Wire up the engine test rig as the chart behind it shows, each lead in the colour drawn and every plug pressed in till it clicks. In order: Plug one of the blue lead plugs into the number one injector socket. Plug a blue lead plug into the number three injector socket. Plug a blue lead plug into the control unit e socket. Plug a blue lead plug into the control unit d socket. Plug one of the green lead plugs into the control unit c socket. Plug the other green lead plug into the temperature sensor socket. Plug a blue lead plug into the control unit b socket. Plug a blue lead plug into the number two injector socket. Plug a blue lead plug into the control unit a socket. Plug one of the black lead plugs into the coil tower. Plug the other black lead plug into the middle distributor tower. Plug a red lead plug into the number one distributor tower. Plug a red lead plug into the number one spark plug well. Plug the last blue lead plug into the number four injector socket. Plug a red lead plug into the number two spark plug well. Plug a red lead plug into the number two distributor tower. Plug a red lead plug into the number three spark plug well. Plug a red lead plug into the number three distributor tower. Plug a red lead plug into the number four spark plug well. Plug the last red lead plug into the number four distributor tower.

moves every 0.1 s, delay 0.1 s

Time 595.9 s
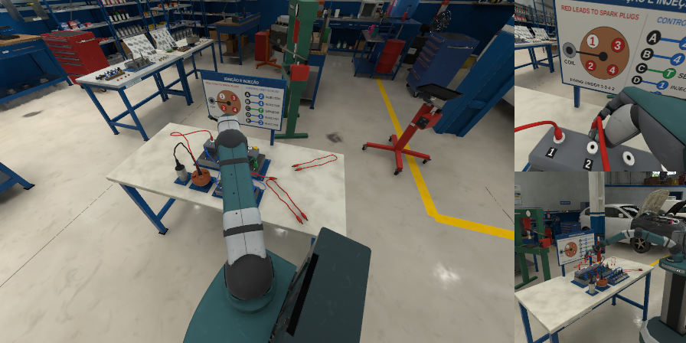C546 R452653487451584525542498591003t514533624i517558625m507545563e483583364 E439546

hold
hold
hold
hold
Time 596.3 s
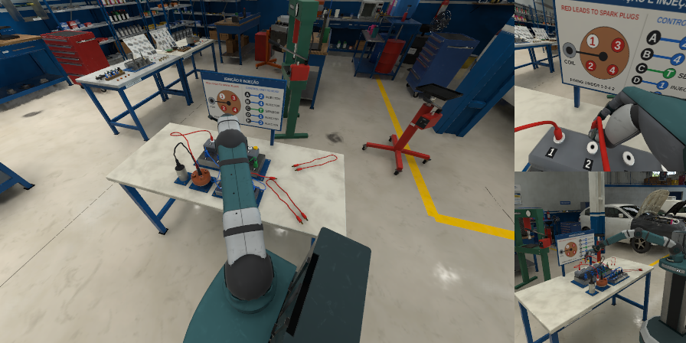C546 R452653487451584525542498591003t514533624i517558625m507545563e483583364 E439546

hold
hold
hold
hold
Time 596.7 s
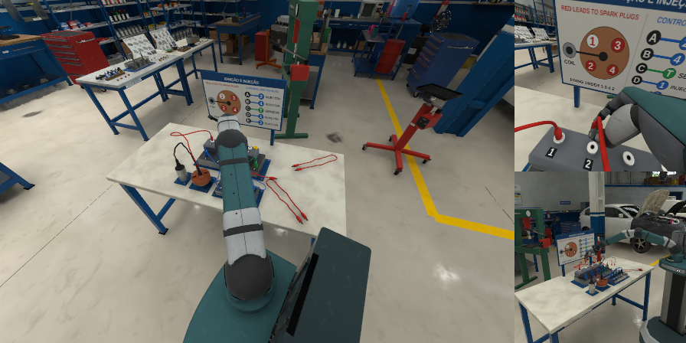C546 R452653487451584525542498591003t514533624i517558625m507545563e483583364 E439546

hold
hold
hold
hold
